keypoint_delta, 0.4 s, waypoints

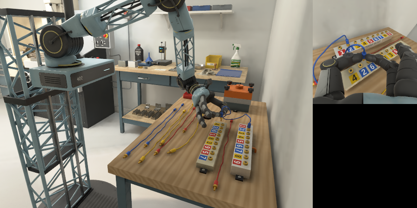R 291 376 875, 48 38 -79, -85 -2 -52, 5, tips 0 -18 157, 30 94 176, 0 11 161, -30 94 176. Base. Camera 1350, 0 35 94, 100 0 0

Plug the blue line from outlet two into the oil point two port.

R499510501496500497504500502t500508494i500500500m500488493r500500500 B500500500
